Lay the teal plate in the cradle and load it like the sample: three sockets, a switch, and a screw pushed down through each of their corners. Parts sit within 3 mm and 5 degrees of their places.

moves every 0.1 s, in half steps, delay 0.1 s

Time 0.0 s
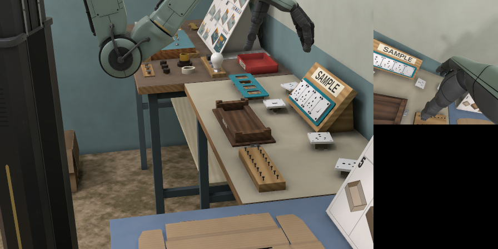C521 R550588612500600500599500485115t519487648i527625649m505626650r484626645e456588605

hold
B495500502
B483500506
B470500511
B461499515
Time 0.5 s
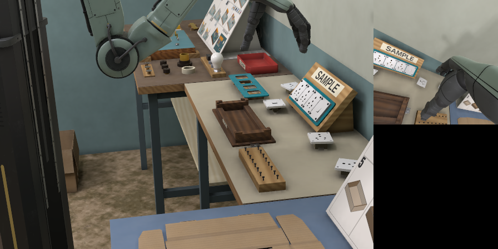C521 R544589615499600500599501487115t519487648i527625649m505626650r484626645e449588606

B460499515
B467500511
B481500506
hold
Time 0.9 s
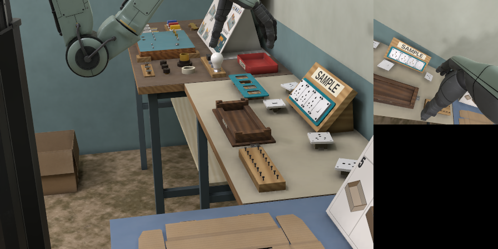C521 R527587621501600500600499490115t519487648i527625649m505626650r484626645e435588609

hold
hold
hold
hold
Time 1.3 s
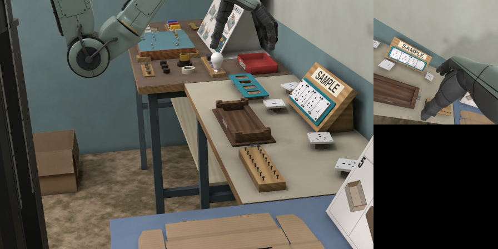C521 R529588621500600500600500490115t519487648i527625649m505626650r484626645e435588609

hold
Ri501500500r500490501
Ri502500500m502500500r500456495
Ri503500500r502427464
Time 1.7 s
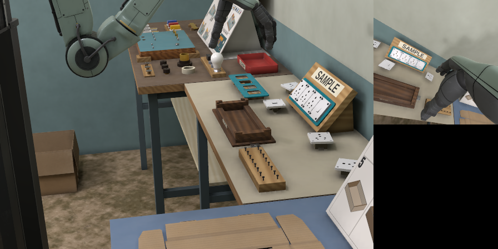C521 R529588621500600500600500490115t519487648i528625649m505626650r484618646e435588609

Rm502500500r503440441
Rr503473449
Rm501500500r501496472
hold
